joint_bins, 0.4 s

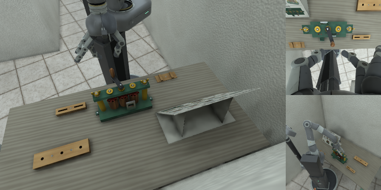R joints -29 37 -102 142 33 61 5, 230 -290 348, 5 -9 -100, -63 -78 4, 51, tips 0 -38 176, 30 125 157, 0 36 178, -30 125 157. Torso joints 877. Base. Camera 665 -606 781, -34 45 -83, 80 60 0

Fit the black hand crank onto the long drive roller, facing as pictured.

done
